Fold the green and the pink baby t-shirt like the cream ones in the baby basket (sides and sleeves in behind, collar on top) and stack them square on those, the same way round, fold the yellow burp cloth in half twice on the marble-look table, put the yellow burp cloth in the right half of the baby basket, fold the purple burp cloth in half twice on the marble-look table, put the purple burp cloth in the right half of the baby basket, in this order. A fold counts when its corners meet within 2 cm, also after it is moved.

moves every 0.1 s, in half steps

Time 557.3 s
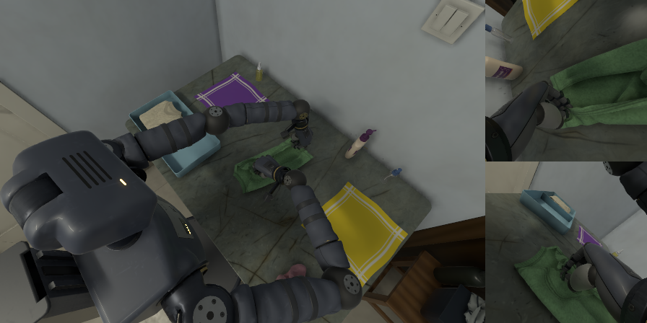C563 R513707338482597518434475571000t515543622i517553624m507545563r490543556l478542551e560656239 L554712376473591530425460554000t513452620i522444625m505444626r488452621l472449609e477644357

R505506494
R504506493 L500496500
R504506493
R504506493 L500498500
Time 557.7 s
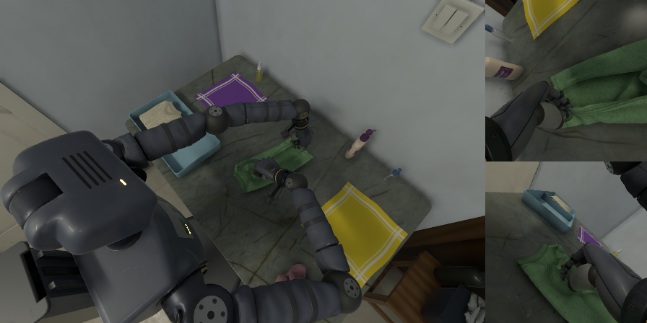C563 R514709337482597519434474571000t515543622i517553624m507545563r490543556l478542551e560657237 L554711376473591530425460554000t513452620i522444625m505444626r488452621l472449609e476644357

hold
R501500498
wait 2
R500498500t505533481 L500498500t507472483r500499500
R500496500t503522489i504476486m500500502r500499502l500499501 L500496500t506482490i498515493m500508495r499495501l500495501
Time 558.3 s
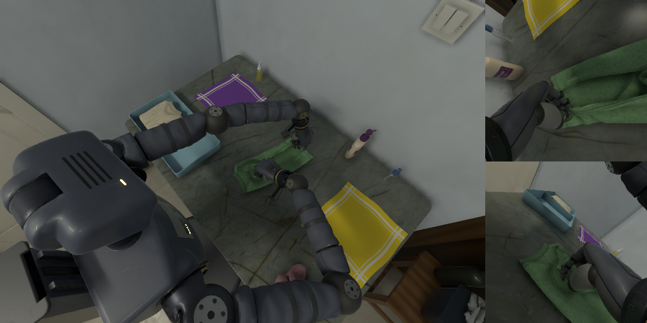C563 R515709336482597519434474571000t515543622i517553624m507545563r490543556l478542551e560657236 L554711376473591530425460554000t513452620i522444625m505444626r488451621l472449609e477644357

R500494500t500499499i500498497m500499504r500499504l501499503 L500494500t503505500i499499498m499496498r499486501l499489501
R500494500t500483502i498514501m500497508r500497507l501497506 L498494499t502522504i499488500m500488499r500483500l500482500
Rt500480502i498517501m500499509r500498508l501498507 Lt503526505i499487500m500487500r501488500l500487500
Rt500481502i498517502 Lt502523504i499488501m500490501r501491500l501493499
